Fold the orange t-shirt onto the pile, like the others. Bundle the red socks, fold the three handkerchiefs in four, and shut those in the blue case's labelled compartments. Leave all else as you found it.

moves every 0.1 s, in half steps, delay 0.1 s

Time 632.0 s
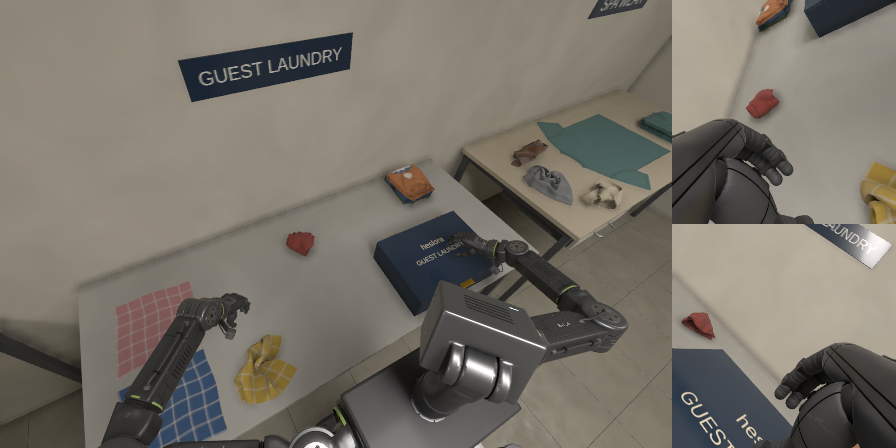C550 R622724412457586527435450557037t513515605i518564605m503564605r489565602l477566592e667675319 L440716338496600492459491409036t513485604i517436605m503436605r489436602l477435592e423661249

R569520452512508539500e468612435 L456504449496502502500
R568522454512508539500e458610445 L456504449494502503500
R567524453512508539500e450604459 L456504449494502503500
R561530450510508538500e446594469 L456504449
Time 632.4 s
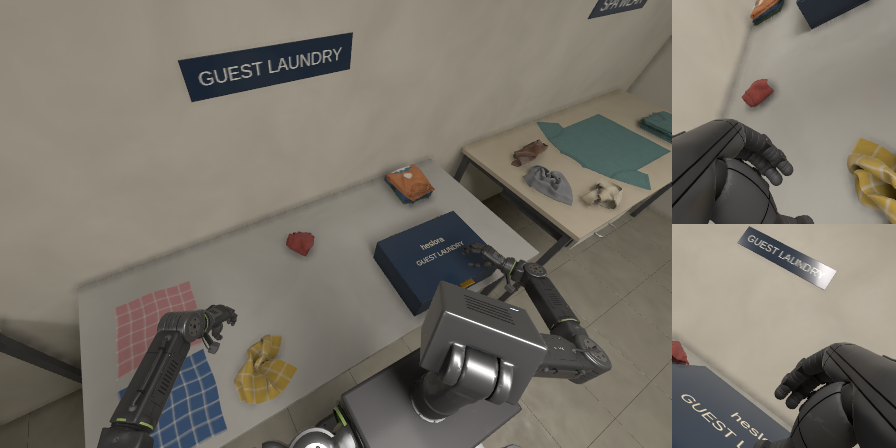C550 R635728403438569537455430555037t513515605i518564605m503564605r489565602l477566592e660699305 L431717329495599489458487410036t513485604i517436605m503436605r489436602l477435592e424662240

R548536445509508533500 L456504449496502502500
R535544439507506525500 L460506449495502501500
R518550437 L461506452
R505554436 L463504456496502502500
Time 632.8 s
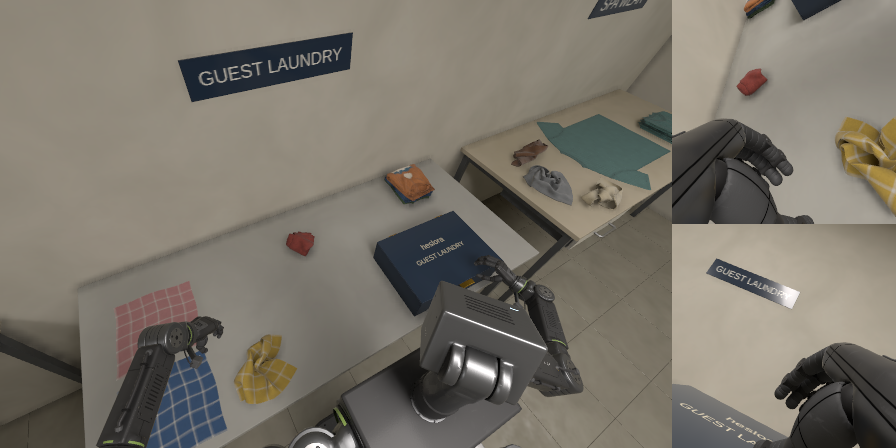C550 R643734394428554544471420552037t513515605i518564605m503564605r489565602l477566592e652710300 L423718320493599486458485411036t513485604i517436605m503436605r489436602l477435592e426662233

R496554440e486512464 L468504463
R493548448500500500500e496500470 L474504469497502501500
R495532465e504492481 L484502479
hold
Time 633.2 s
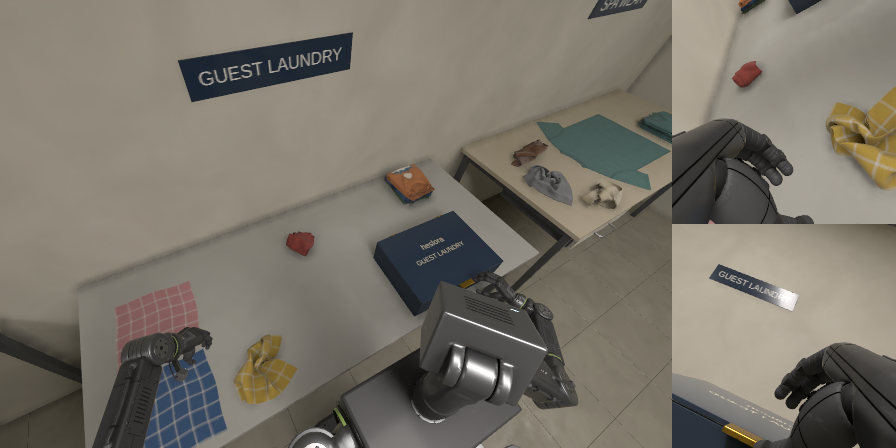C550 R642743384427553544472419552037t513515605i518564605m503564605r489565602l477566592e651711294 L417719314493599485457483411036t513485604i517436605m503436605r489436602l477435592e427663230

R500504496
hold
hold
L501500498
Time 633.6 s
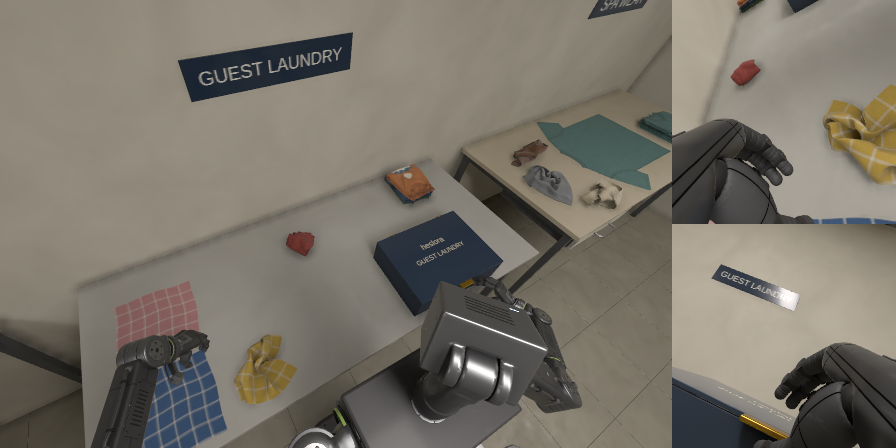C550 R642745383428553544472419552037t513515605i518564605m503564605r489565602l477566592e651711294 L417719313493599485457483412036t513485604i517436605m503436605r489436602l477435592e427663230

hold
hold
R500500500
L502500501
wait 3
R498502503
R494504506
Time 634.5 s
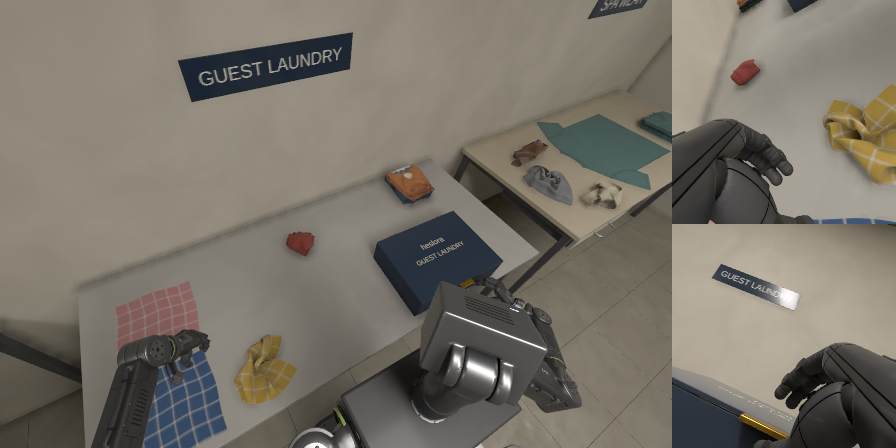C550 R642745383428553544472419552037t513515605i518564605m503564605r489565602l477566592e651711295 L417719313493599484457483412036t513485604i517436605m503436605r489436602l477435592e427663230

R489508512
R485512514
R483514518
R483514518
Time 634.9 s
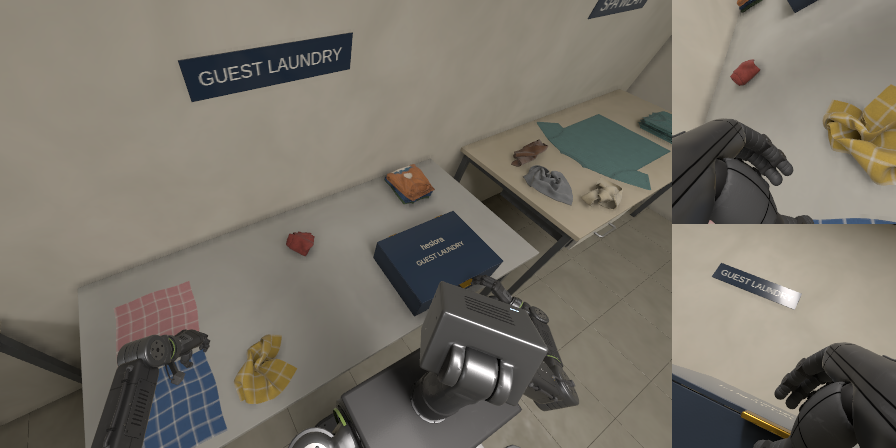C550 R640746385427553544472419552037t513515605i518564605m503564605r489565602l477566592e650713297 L417719313493599484457483412036t513485604i517436605m503436605r489436602l477435592e427663230

R483510518
R485506519
R487502518
R492500514
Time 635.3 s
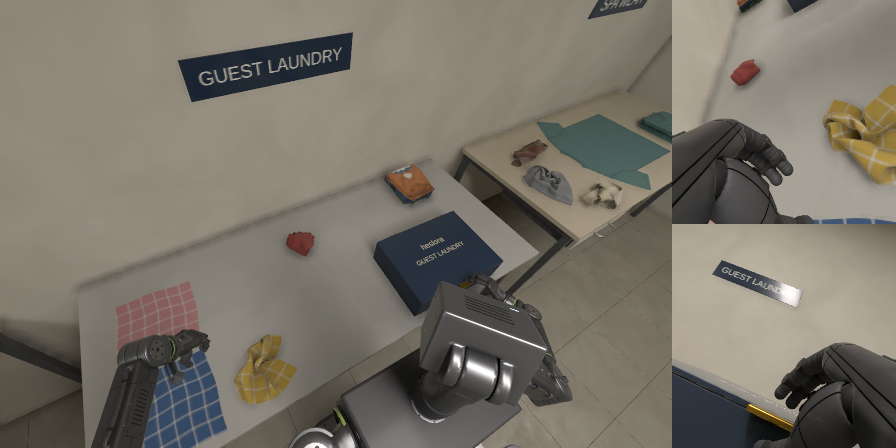C550 R636748389427553544472419552037t513515605i518564605m503564605r489565602l477566592e649714299 L417719313493599484457483412036t513485604i517436605m503436605r489436602l477435592e427663230

R496498507
hold
R500498500
hold
